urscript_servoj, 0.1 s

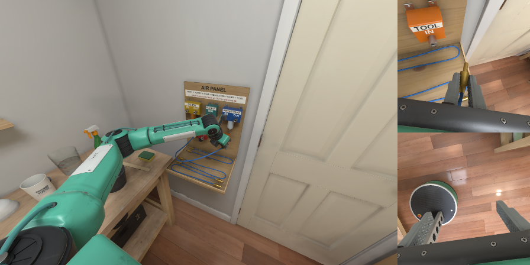R joints 6 137 -17 129 126 -58 18, 370 -443 306, 0 0 -100, 0 -100 0, 110. L joints 78 42 -76 97 64 -67 33, 719 165 225, 52 -23 -82, -40 -91 1, 14. Torso joints 715. Base. Head 26 32. Camera 136 38 668, 77 37 -53, 43 -90 0
servoj([0.1086, 2.3839, -0.2977, 2.2539, 2.2012, -1.0101, 0.3221]) # right
rq_move(0) # right
servoj([1.3678, 0.7249, -1.3322, 1.6979, 1.1199, -1.1685, 0.5791]) # left
rq_move(222) # left
set_torso([0.715])
set_base([0.000, 0.000, 0.0000])
set_head([0.4464, 0.5504])

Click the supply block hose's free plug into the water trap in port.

servoj([1.4457, 0.6971, -1.3110, 1.6624, 1.1069, -1.2870, 0.7173]) # left
rq_move(255) # left
set_base([0.000, 0.000, -0.0002])
